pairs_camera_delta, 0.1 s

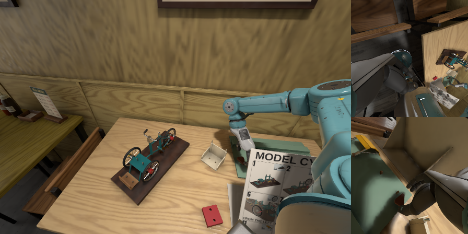R 292 165 630, 13 76 64, 17 62 -77, 55, tips 15 12 124, 24 82 126, 7 82 125. L -495 284 195, 95 -20 24, 0 -78 -62, 9, tips 15 -30 124, 15 -64 126, 6 -43 74. Base. Head -36 39. Camera 591, 0 -78 -62

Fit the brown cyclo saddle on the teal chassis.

R: position x=+5 y=+3 z=+1 rotation rx=+0.0 ry=-0.5 rz=-1.0 thumb thumb_x=+0 thumb_y=+0 thumb_z=+0 index index_x=+0 index_y=+0 index_z=+0 middle middle_x=+0 middle_y=+0 middle_z=+0 | L: position x=+0 y=+0 z=+0 grip=-1 thumb thumb_x=+0 thumb_y=+0 thumb_z=+0 index index_x=+0 index_y=+0 index_z=+0 middle middle_x=+0 middle_y=+0 middle_z=+0 | base forward=+0 left=+0 turn_left=+0.0 | head pan=+0.1 tilt=+0.0
